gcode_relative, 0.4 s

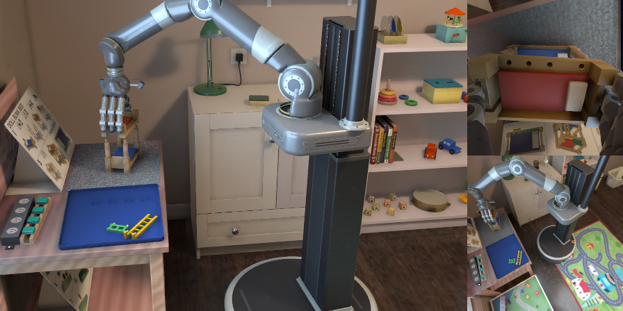R 612 -398 188, 0 -1 -100, 41 91 -1, 152, tips 0 -95 175, 30 91 177, 0 83 178, -30 92 177. Base. Camera 736 1561 933, -25 -87 -42, -96 28 1

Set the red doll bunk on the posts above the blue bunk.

G91 G1 X-1.8 Y-4.0 Z-3.9 A0.0 B-0.1 C1.5 S139.7
